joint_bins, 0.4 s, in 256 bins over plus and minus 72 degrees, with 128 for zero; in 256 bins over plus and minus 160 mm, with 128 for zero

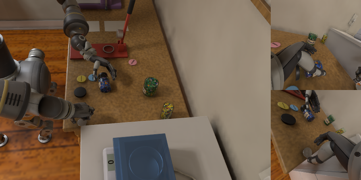R joints 74 95 -85 99 -58 25 128, 503 -479 51, 0 0 -100, 87 49 0, 51, tips 12 8 105, 20 72 106, 5 71 105, -8 34 56, -18 33 50. L joints 76 -3 -91 76 -7 -37 141, 603 -300 73, 5 -87 -50, -100 -4 -2, 68, tips 13 1 104, 18 -80 105, 3 -80 106, -11 -80 102, -23 -79 90. Torso joints 177. Camera 588 -945 835, 15 59 -79, 99 -13 9

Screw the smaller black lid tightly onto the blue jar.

128 128 128 128 128 128 128 161 128 128 128 128 128 128 128 128 128 128 128 128 128 128 128 137 122 124 128 153 104 107 217 128 128 128 128 128 128 128 127 128 128 128 128 128 128 128 128
